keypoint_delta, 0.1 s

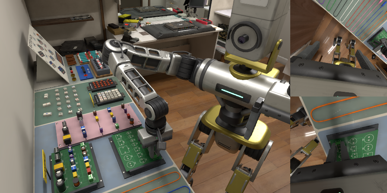R 35 606 505, 0 100 0, -92 0 -40, 13. L 265 313 274, 0 100 0, -75 0 66, 110. Base. Camera 639, 0 57 82, 100 0 0

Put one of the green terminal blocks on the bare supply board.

R500505500488500495512500505 L500500500 B500500500
